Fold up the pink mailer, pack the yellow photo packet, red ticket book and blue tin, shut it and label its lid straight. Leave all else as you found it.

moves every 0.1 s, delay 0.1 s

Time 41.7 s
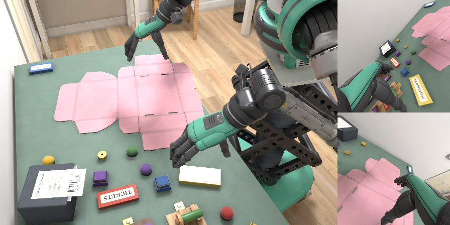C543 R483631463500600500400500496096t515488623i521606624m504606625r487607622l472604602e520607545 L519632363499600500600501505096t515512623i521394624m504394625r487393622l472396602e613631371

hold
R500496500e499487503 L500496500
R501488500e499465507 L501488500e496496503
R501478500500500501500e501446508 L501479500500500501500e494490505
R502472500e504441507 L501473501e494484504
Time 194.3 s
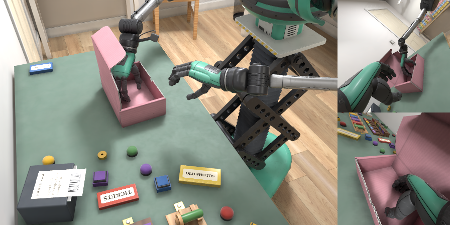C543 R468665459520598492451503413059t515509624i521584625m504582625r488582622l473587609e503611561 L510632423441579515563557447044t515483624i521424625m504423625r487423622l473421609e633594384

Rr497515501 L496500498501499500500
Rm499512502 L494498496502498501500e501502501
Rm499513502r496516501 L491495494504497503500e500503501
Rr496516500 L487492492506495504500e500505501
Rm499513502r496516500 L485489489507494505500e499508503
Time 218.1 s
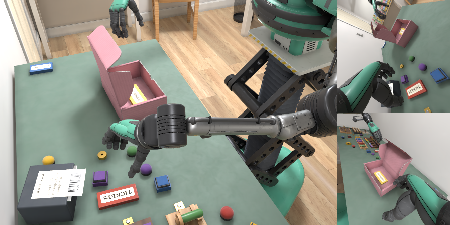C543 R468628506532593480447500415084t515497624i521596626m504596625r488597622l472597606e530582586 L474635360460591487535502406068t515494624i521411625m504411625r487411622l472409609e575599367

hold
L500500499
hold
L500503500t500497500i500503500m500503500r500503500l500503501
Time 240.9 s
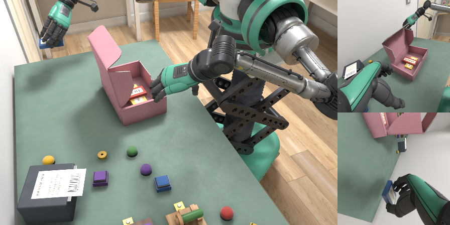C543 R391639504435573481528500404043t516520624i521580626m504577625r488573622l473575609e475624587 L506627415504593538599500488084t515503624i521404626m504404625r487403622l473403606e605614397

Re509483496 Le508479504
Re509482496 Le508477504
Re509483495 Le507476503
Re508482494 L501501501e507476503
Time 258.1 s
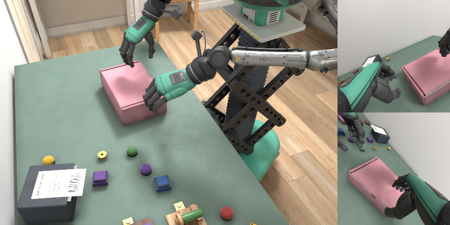C543 R474639475503600505423505436063t515508624i521586625m504587625r487587622l472589609e488604574 L493639418469593520591523534032t515476624i521429625m504428625r488428622l473427609e614588402

R472497529503481498500 L504496489490504505500t500495500i500503500m500501500
R471497529503482498500t500497500i500503500m500502500r500502500l500502499 L504496490490504505500t500500501i500502500m500502500
R472498528503482498500 L503496490491504504500t500498500i500502500
R471498528503482497500t500498500i500501500 L503496490491505504500t500493498i500505499m500504499r500503500l500503500
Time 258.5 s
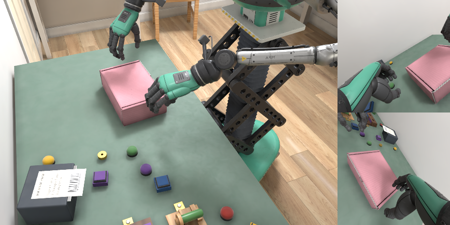C543 R462638487504599510442510419068t515506624i521588625m504588625r487589622l473589609e488600585 L494637413464593509591533524030t515475624i521431625m504430625r488430622l473428609e616580401

R471497527503481497500 L502496489490505504500t500498500i500503500m500504500e496468496
R471497527503481498500i500501500 L503497491490505505500t500496500m500501500e492466495
R471498527503482498500i500501500e499493506 L503496491491505505500t500502501m500501500e496474498
R477498521502486498500e498492503 L504497493493504503500t500498500i500502500m500501500
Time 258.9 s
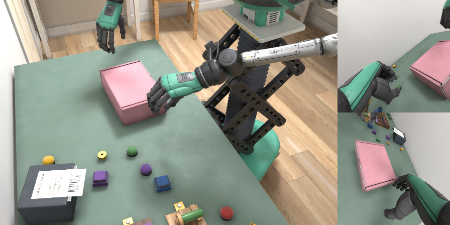C543 R451636498505599515466515407069t515505624i521589625m504589625r487589622l473588609e487596590 L495635409458591499590542513023t515471624i521434625m504433625r488433622l473431609e614568399

R488500511501492499500 Lt500502500i499500500
Li500499500
hold
hold
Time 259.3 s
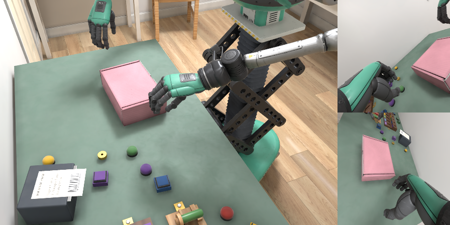C543 R446636502504599516476517404070t515505624i521589625m504589625r487589622l473588609e487595590 L496635407457590496590544509024t515472624i521434625m504434625r488433622l473431609e614567399

R501500500 B500502500
B500508500
B500517500
B500527500
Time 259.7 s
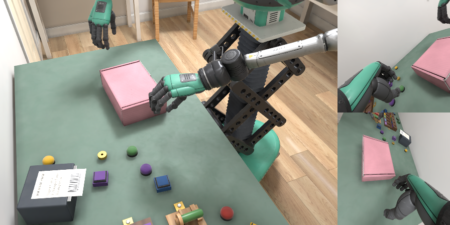C543 R446636501504599516476517404070t515505624i521589625m504589625r487589622l473588609e488595588 L496634406457590495590543509024t515473624i521433625m504434625r488433622l473431609e615567397

B500536500
B500544499
B500550499
B500554499
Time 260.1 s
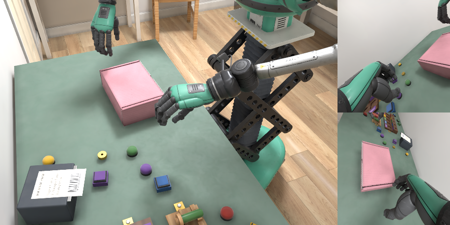C543 R452636486504599516475517405070t515505624i521589625m504589625r487589622l473588609e494595572 L502635392457590496590544509024t515473624i521433625m504434625r488433622l473431609e621567381

B500557500
B500559500
B500561500
B501560499
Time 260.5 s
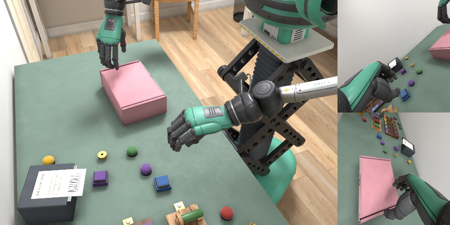C543 R461636465504599516475517405070t515505624i521589625m504589625r487589622l473588609e503595550 L510635370457590496590544509024t515473624i521433625m504434625r488433622l473431609e630567359

B501557499
B500552499
B500546500
B500539500
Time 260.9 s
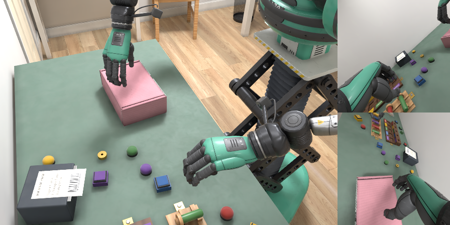C543 R469636443504599517475517405070t515505624i521589625m504589625r487589622l473588609e511595530 L518635348457590496590544508024t515473624i521433625m504434625r488433622l473431609e637567338

B500532500
B500523500
B500514500
hold
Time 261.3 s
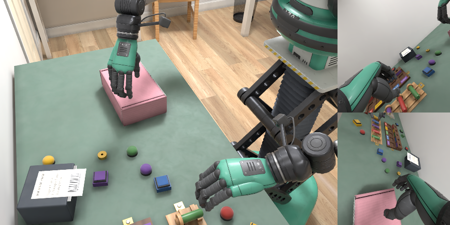C543 R474636432504598517475517405070t515505624i521589625m504589625r487589622l473588609e515595520 L523635337456590496590544509024t515473624i521433625m504434625r488433622l473431609e641567329

hold
hold
hold
hold
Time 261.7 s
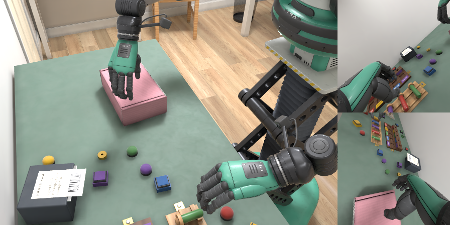C543 R473636432504599516475517405070t515505624i521589625m504589625r487589622l473588609e515595520 L523635338457590496590544508024t515473624i521433625m504434625r488433622l473431609e641567329

hold
hold
hold
L489500504500500502500
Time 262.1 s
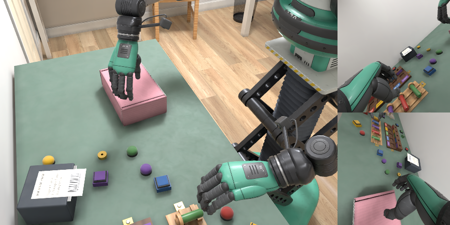C543 R474636432504599516475517405070t515505624i521589625m504589625r487589622l473588609e515595520 L523635337457590496590544508024t515473624i521433625m504434625r488433622l473431609e641567329

L479501507499500505500e504562506
L475503508500500506500e498563508
L468500512499501507500e485557510
L461502514499500508500e476557513
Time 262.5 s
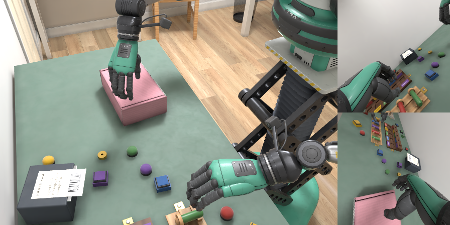C543 R474636432504599516475517405070t515505624i521589625m504589625r487589622l473588609e515595520 L515635339451587496587549508024t515473624i521433625m504434625r488433622l473431609e640590331

L454502517499500509500e468557517
L451502518499500510500e463552521
L451503518499500510500
L452503518499500511500
